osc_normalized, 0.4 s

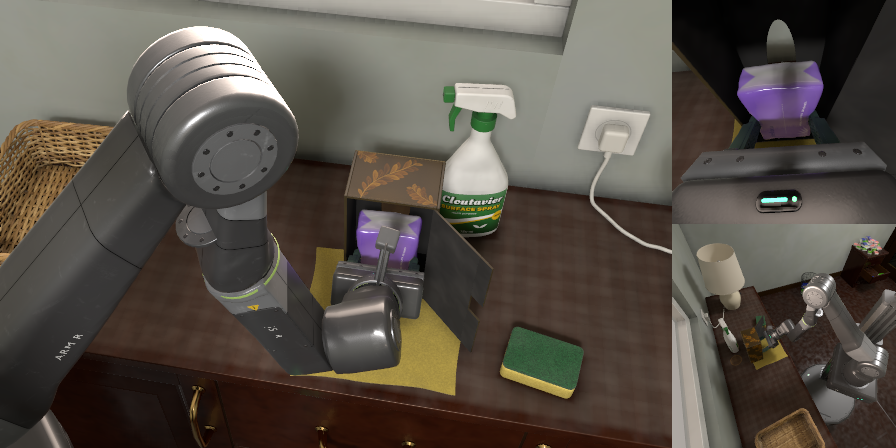R 101 -591 867, 61 -61 -51, -71 -71 0, 67. Camera -374 -187 1675, 54 -37 -76, -57 -82 0

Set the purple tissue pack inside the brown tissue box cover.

[0.002, -0.006, -0.008, 0.000, 0.000, 0.000, -0.52]
